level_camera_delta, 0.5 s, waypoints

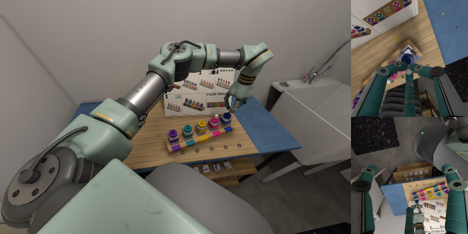R 327 121 1, 0 100 0, -84 0 54, 142, tips 0 -82 147, 71 41 147, -71 41 147. L 275 395 420, 0 100 0, 99 0 16, 8, tips 0 11 145, 12 -7 146, -11 -6 145. Base. Head 32 47. Camera 559, 0 73 68, 100 0 0

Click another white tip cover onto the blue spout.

R500500500t500500500i500500500 L498500502500500500492t501487493i481510487m515507491 B500500500
